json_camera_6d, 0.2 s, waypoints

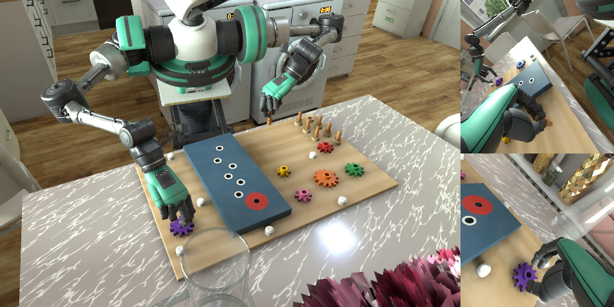R -123 147 772, 1 76 65, 65 49 -58, 28, tips 15 26 124, 24 68 125, 6 68 125, -10 41 66, -21 39 60. L 131 -137 1033, -1 76 65, 90 -28 33, 1, tips 15 -38 124, 23 -52 125, 6 -57 125, -10 -42 56, -22 -41 51. Base. Camera 1447, 0 -76 -65
{"right": {"position": [-0.123, 0.147, 0.772], "rotation": [0.761, -0.429, 0.487, 0.648, 0.493, -0.581], "gripper": 0.028, "thumb": [0.015, 0.026, 0.124], "index": [0.024, 0.068, 0.125], "middle": [0.006, 0.068, 0.125], "ring": [-0.010, 0.041, 0.066], "little": [-0.021, 0.039, 0.060]}, "left": {"position": [0.131, -0.137, 1.033], "rotation": [-0.435, -0.589, 0.681, 0.900, -0.278, 0.334], "gripper": 0.001, "thumb": [0.015, -0.038, 0.124], "index": [0.023, -0.052, 0.125], "middle": [0.006, -0.057, 0.125], "ring": [-0.010, -0.042, 0.056], "little": [-0.022, -0.041, 0.051]}, "base": [0.000, 0.000, 0.000]}

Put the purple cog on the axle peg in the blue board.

{"right": {"position": [-0.123, 0.147, 0.772], "rotation": [0.761, -0.429, 0.486, 0.649, 0.492, -0.581], "gripper": 0.027, "thumb": [0.015, 0.026, 0.124], "index": [0.024, 0.068, 0.126], "middle": [0.006, 0.068, 0.125], "ring": [-0.010, 0.041, 0.066], "little": [-0.021, 0.040, 0.059]}, "left": {"position": [0.083, -0.113, 1.017], "rotation": [-0.458, -0.574, 0.678, 0.888, -0.276, 0.367], "gripper": 0.000, "thumb": [0.017, -0.049, 0.120], "index": [0.023, -0.048, 0.124], "middle": [0.006, -0.049, 0.122], "ring": [-0.010, -0.043, 0.056], "little": [-0.021, -0.041, 0.052]}, "base": [0.000, 0.000, 0.000]}
